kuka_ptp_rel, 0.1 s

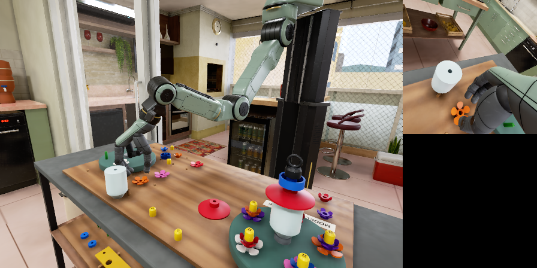R joints -22 34 74 -19 -90 45, 716 202 63, -16 8 -98, 88 -43 -18, 41, tips 20 26 149, 31 86 150, 9 86 150, -13 49 79. Torso joints 715. Base. Camera 725 826 345, -33 -91 -26, -94 33 3

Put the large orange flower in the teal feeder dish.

PTP_REL {A1 -0.02, A2 -0.27, A3 -0.66, A4 -0.01, A5 0.86, A6 0.32}
GRIP(40.6)
